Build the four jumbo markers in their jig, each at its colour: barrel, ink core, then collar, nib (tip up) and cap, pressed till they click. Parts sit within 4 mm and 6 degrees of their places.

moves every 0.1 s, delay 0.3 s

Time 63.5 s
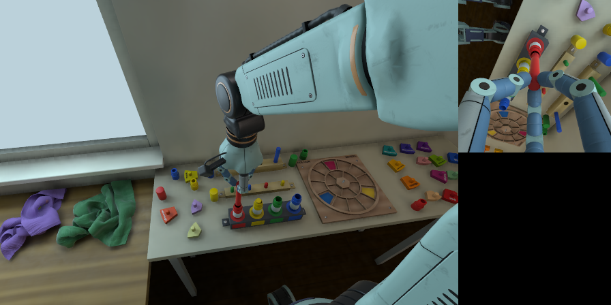C547 R506615329500600498486502599010t500487646i511506647m489506646e541508264

R500530500
R500531500
R500529500
R500522500
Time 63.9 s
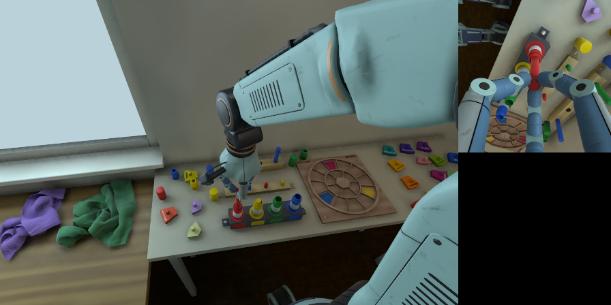C547 R506623329500600498486502599010t500487646i511506647m489506646e539509269

R500515500
R501507499
R501502499
hold
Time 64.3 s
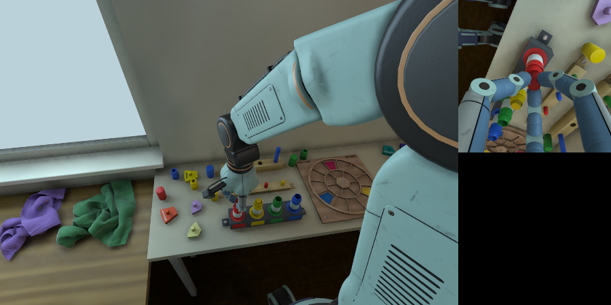C547 R506635329500600498486502599010t500487646i511506646m489506646e535511276

Ri490493495m510493495
Rt500507497i493495496m507495496
R500499500t500502499i497498499m503498499
Rt500499500i501501500m499501500
